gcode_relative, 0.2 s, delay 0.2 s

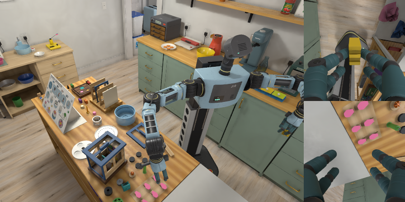R 466 -527 253, -1 15 -99, -100 -6 0, 60, tips 19 -38 131, 19 38 131, -19 38 131, -19 -38 131. L 387 263 280, -11 -9 -99, 62 -78 1, 13, tips 19 15 131, 19 -14 131, -19 -25 131, -19 25 131. Base. Camera 925 -714 1100, -74 22 -63, 25 97 4

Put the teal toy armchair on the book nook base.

T1 G91 G1 X-7.3 Y-23.9 Z-28.9 A0.0 B-0.6 C-12.0 S60.2
T2 G91 G1 X0.0 Y0.3 Z-0.1 A0.0 B0.0 C0.0 S0.3
